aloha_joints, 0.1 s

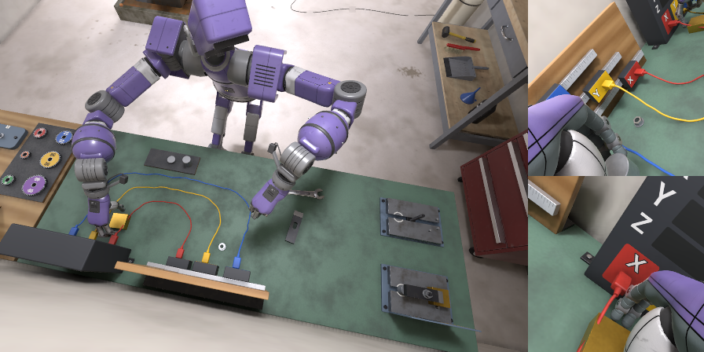R joints 106 37 -61 75 -125 70 -152, 697 -210 25, 0 1 -100, 100 9 1, 68, tips 15 6 125, 24 88 125, 7 89 125, -10 40 66. L joints -19 115 63 98 106 -58 1, 560 281 152, 0 -1 -100, -87 49 0, 23, tips 15 -28 124, 23 -67 125, 6 -66 125, -10 -43 56. Torso joints 324. Base. Camera 775 308 878, -40 -6 -91, -23 97 4
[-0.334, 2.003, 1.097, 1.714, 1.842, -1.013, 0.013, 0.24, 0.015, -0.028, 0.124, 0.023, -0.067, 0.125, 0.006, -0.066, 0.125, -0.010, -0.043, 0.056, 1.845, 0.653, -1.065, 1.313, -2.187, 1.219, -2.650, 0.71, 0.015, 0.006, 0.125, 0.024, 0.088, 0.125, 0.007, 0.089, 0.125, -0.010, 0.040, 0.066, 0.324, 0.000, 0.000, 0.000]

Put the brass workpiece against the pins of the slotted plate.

[-0.333, 2.004, 1.097, 1.714, 1.842, -1.014, 0.013, 0.09, 0.017, -0.058, 0.112, 0.022, -0.050, 0.119, 0.006, -0.051, 0.119, -0.010, -0.042, 0.056, 1.845, 0.654, -1.065, 1.314, -2.187, 1.219, -2.650, 0.58, 0.015, 0.013, 0.125, 0.024, 0.080, 0.125, 0.007, 0.080, 0.125, -0.010, 0.040, 0.065, 0.324, 0.000, 0.000, 0.000]
